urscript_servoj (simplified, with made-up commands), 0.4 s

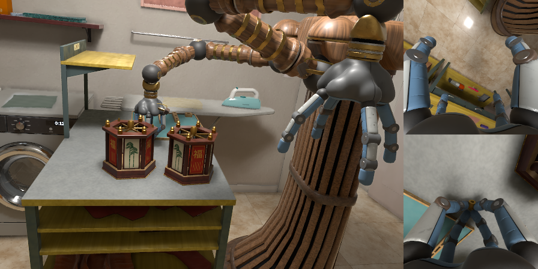R joints 34 90 -103 101 87 -77 65, 673 -103 54, 0 0 -100, 100 4 0, 11, tips 0 -20 177, 19 3 176, 1 11 172, -12 -1 173. L joints 10 111 75 126 -115 -90 -49, 202 656 340, 0 0 -100, 0 -100 0, 195, tips 0 110 179, 110 0 179, 0 -110 179, -110 0 179. Torso joints 326. Base. Camera 511 1218 544, -6 -94 -33, -99 2 10
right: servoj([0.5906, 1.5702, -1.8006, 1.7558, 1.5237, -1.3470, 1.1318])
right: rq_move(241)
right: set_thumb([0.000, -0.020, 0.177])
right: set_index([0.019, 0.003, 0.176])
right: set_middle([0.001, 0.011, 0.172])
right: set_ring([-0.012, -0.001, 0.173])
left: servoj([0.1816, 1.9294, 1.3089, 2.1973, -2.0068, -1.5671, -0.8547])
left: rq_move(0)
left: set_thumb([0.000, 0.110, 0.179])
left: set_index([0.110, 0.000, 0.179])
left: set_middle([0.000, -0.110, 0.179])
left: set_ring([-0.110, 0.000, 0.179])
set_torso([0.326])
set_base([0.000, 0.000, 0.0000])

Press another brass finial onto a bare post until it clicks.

right: servoj([0.6091, 1.5743, -1.7880, 1.7703, 1.5304, -1.3472, 1.1039])
right: rq_move(255)
right: set_thumb([0.000, -0.012, 0.172])
right: set_index([0.010, -0.007, 0.172])
right: set_middle([0.000, 0.009, 0.172])
right: set_ring([-0.011, 0.000, 0.172])
set_base([0.000, 0.000, -0.0002])
